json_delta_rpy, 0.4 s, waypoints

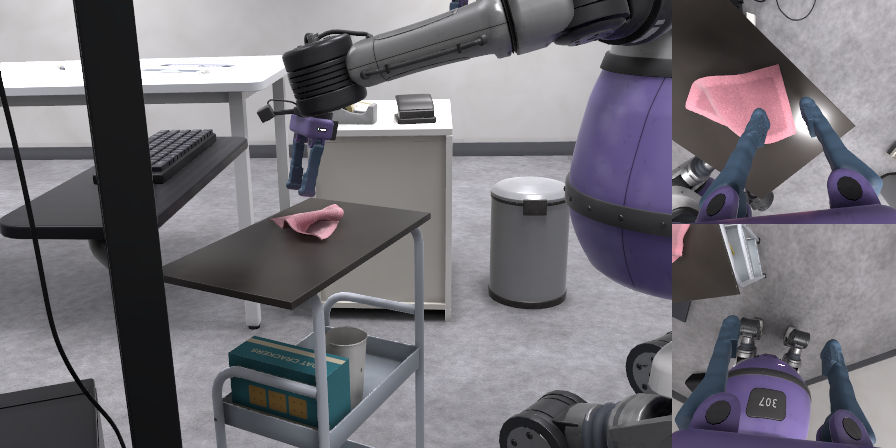R 445 23 887, 0 0 -100, 0 -100 0, 100. L 555 335 673, 5 22 -97, 98 -21 0, 40. Camera -547 1096 1019, 76 -58 -30, -61 -79 -4

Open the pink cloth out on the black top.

{"right": {"position": {"x": 0.0, "y": 0.1, "z": 0.0}}, "left": {"position": {"x": 0.1, "y": 0.7, "z": -39.9}, "rotation": {"roll": -0.3, "pitch": -0.3, "yaw": 0.9}}}
